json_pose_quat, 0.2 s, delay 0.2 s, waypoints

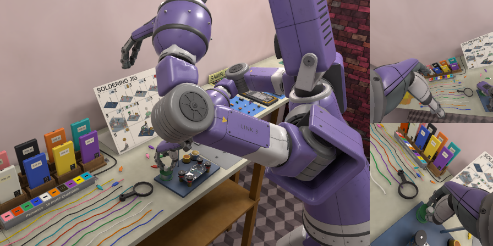R 499 -79 59, 0 0 -100, 100 -1 0, 19, tips 14 30 124, 24 63 125, 6 64 125, -10 42 57. L 464 111 541, 0 0 -100, -100 0 0, 96, tips 15 12 123, 21 -106 124, 4 -106 125, -13 -107 122. Base. Camera 111 870 877, 27 -81 -52, -94 -34 3
{"right": {"position": [0.499, -0.079, 0.059], "rotation": [0.000, -0.712, -0.703, 0.000], "gripper": 0.019, "thumb": [0.014, 0.030, 0.124], "index": [0.024, 0.063, 0.125], "middle": [0.006, 0.064, 0.125], "ring": [-0.010, 0.042, 0.057]}, "left": {"position": [0.464, 0.111, 0.541], "rotation": [0.001, 0.707, -0.707, 0.002], "gripper": 0.096, "thumb": [0.015, 0.012, 0.123], "index": [0.021, -0.106, 0.124], "middle": [0.004, -0.106, 0.125], "ring": [-0.013, -0.107, 0.122]}, "base": [0.000, 0.000, 0.000]}

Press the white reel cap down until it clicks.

{"right": {"gripper": 0.027, "thumb": [0.015, 0.026, 0.124], "index": [0.024, 0.068, 0.125], "middle": [0.006, 0.068, 0.125], "ring": [-0.010, 0.040, 0.065]}, "left": {"position": [0.465, 0.111, 0.541], "rotation": [0.001, 0.707, -0.707, 0.000]}}
